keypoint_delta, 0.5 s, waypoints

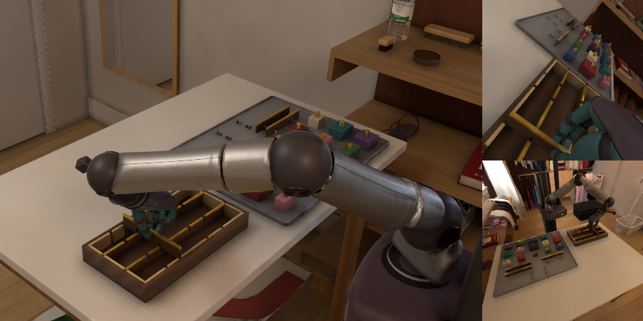R -136 812 1012, 1 100 2, 60 -2 80, 1, tips 15 37 124, 24 53 125, 6 53 125, -10 42 56, -22 42 51. Base. Camera 880, 3 53 85, 100 -6 0

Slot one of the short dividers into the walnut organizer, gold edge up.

R502511501500500500495501493t501507497i499496499m500496498r500500500l501499501 B500500500
